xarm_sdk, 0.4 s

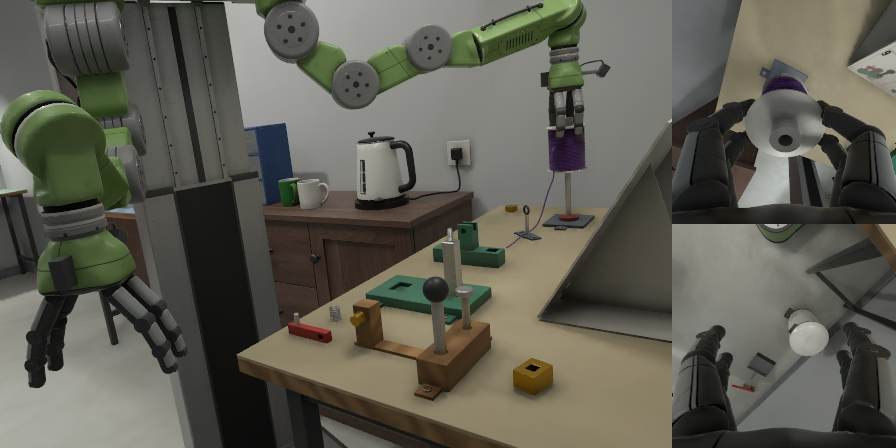R 461 -314 80, 0 0 -100, 57 82 0, 126, tips 18 -74 147, 18 74 147, -18 74 147, -18 -74 147. L 378 704 214, 0 0 -100, 66 -75 0, 60, tips 18 40 146, 18 -36 146, -18 -36 146, -18 39 146. Base. Camera 1053 -365 322, -82 52 -22, 55 82 -12
right.set_servo_cartesian([460.6, -314.0, 79.6, 179.9, 0.1, 145.4])
right.set_gripper_position(850)
right.move_thumb(18.4, -73.8, 146.7)
right.move_index(18.4, 73.7, 146.7)
right.move_middle(-18.4, 73.7, 146.7)
right.move_ring(-18.4, -73.7, 146.7)
left.set_servo_cartesian([377.6, 703.9, 213.6, 180.0, 0.0, 41.5])
left.set_gripper_position(403)
left.move_thumb(18.5, 39.6, 146.4)
left.move_index(18.4, -36.2, 146.4)
left.move_middle(-18.4, -36.1, 146.4)
left.move_ring(-18.4, 38.7, 146.3)
base.move(0.0, 0.0, 0.0)

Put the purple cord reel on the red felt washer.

right.set_servo_cartesian([460.6, -314.3, 79.6, 179.9, 0.1, 145.4])
left.set_servo_cartesian([378.2, 704.2, 160.7, 180.0, 0.0, 41.5])
left.set_gripper_position(303)
left.move_thumb(18.2, 23.2, 143.6)
left.move_index(18.4, -10.0, 139.8)
left.move_middle(-18.4, -11.6, 140.5)
left.move_ring(-18.4, 11.0, 140.3)
base.move(-0.2, 0.0, 0.0)
